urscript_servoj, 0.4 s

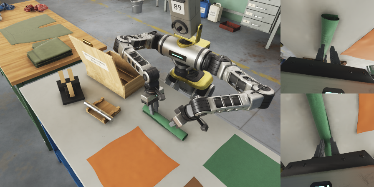R joints 106 2 -98 79 -71 77 -8, 428 94 40, 1 15 -99, 99 -12 0, 20. L joints 104 61 -96 95 -56 81 -63, 444 224 63, -6 -49 -87, 99 -11 0, 19. Torso joints 227. Base. Camera 1009 524 780, -56 -51 -66, -67 74 0
servoj([1.8572, 0.0281, -1.7159, 1.3826, -1.2381, 1.3460, -0.1361]) # right
rq_move(209) # right
servoj([1.8084, 1.0604, -1.6827, 1.6620, -0.9840, 1.4131, -1.1018]) # left
rq_move(211) # left
set_torso([0.227])
set_base([0.000, 0.000, 0.0000])

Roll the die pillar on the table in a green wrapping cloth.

servoj([1.8396, 0.0137, -1.7192, 1.3027, -1.2414, 1.3607, -0.2000]) # right
servoj([1.8081, 1.0596, -1.6826, 1.6602, -0.9834, 1.4139, -1.1024]) # left
set_base([0.000, 0.000, 0.0001])
